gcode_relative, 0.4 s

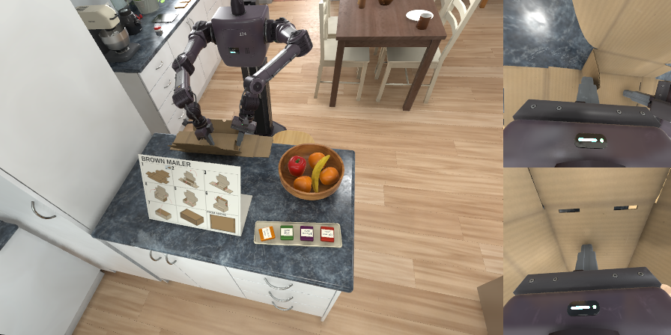R 648 -56 916, 7 20 -98, -100 -4 -8, 0. L 676 107 968, 41 -30 -86, 2 -94 33, 0. Base. Camera 1482 476 1885, -57 -23 -79, -22 97 -13

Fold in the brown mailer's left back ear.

T1 G91 G1 X0.0 Y-0.8 Z-0.1
T2 G91 G1 X22.7 Y-42.7 Z-16.8 A4.7 B-0.1 C0.0 S0.0
M100 (base) 0.1 0.0 0.0
